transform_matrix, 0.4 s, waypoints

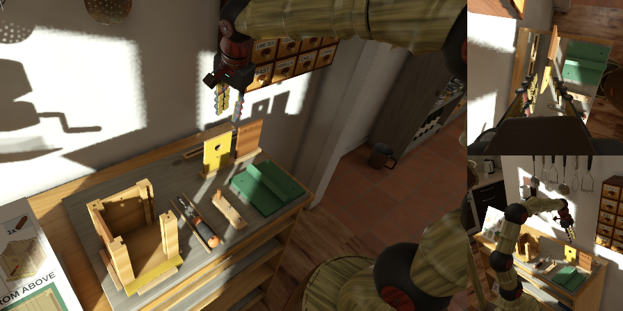R 579 -133 268, 17 -21 -96, -99 -2 -16, 36. Base. Camera 169 435 739, 41 -62 -67, -78 -62 10
matrix: -0.014 -0.986 0.165 0.579 -0.976 -0.022 -0.215 -0.133 0.215 -0.164 -0.963 0.268; gripper: 0.036
base: 0.000 0.000 0.000

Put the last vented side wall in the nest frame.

matrix: -0.193 -0.978 -0.078 0.576 -0.914 0.208 -0.348 -0.222 0.356 0.004 -0.934 0.231
